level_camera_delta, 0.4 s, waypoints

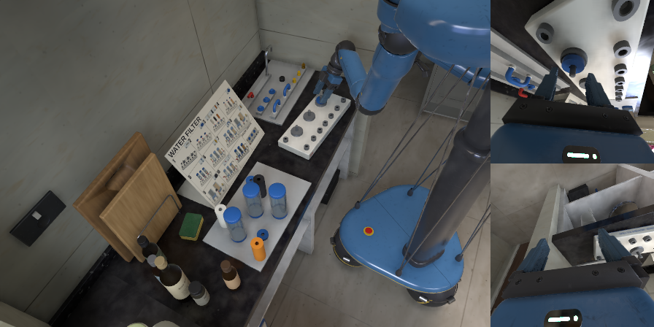R 460 1075 1193, -23 95 18, -62 0 -79, 94. L 173 1136 1216, -44 88 -15, 32 0 -95, 54. Base. Camera 1988, -11 79 61, 99 13 0

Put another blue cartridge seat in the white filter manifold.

R500500500 L403467390504530483503 B500500500
